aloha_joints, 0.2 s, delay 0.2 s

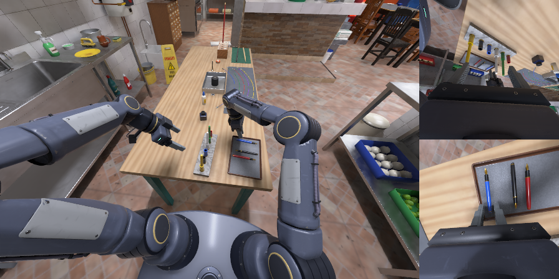R joints -17 63 16 56 -47 89 -44, 578 -63 64, -4 -34 -94, -99 12 0, 22. L joints 15 -6 6 116 17 55 -80, 382 202 198, 29 -50 -82, 87 49 0, 90. Torso joints 430. Camera 48 15 638, 62 11 -77, 18 -98 0
[0.254, -0.099, 0.105, 2.028, 0.297, 0.967, -1.397, 0.82, -0.295, 1.093, 0.272, 0.974, -0.822, 1.551, -0.763, 0.20, 0.430]

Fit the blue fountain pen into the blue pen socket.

[0.254, -0.099, 0.105, 2.028, 0.297, 0.967, -1.397, 0.82, -0.267, 1.120, 0.256, 1.037, -0.842, 1.464, -0.751, 0.15, 0.430]
